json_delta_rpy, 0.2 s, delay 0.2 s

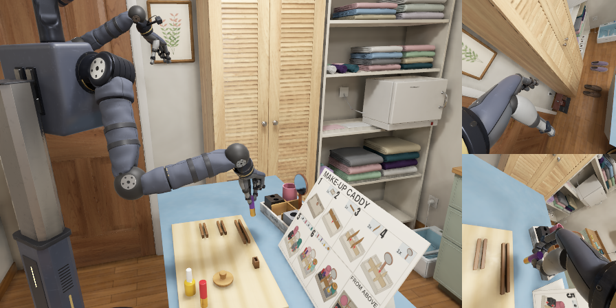R 290 -570 135, 4 -10 -99, 99 15 2, 10, tips 15 35 124, 25 59 126, 5 60 125, -10 42 56, -22 42 51. L 591 41 577, 0 0 -100, -100 0 0, 96, tips 15 12 123, 21 -106 124, 4 -106 125, -13 -107 122, -28 -104 102. Base. Camera -603 -1008 632, 82 47 -32, 49 -87 -3

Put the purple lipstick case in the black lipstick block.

{"right": {"position": {"x": 50.0, "y": -7.4, "z": 12.0}, "rotation": {"roll": -1.7, "pitch": -0.5, "yaw": 4.2}, "grip": 0.00}}
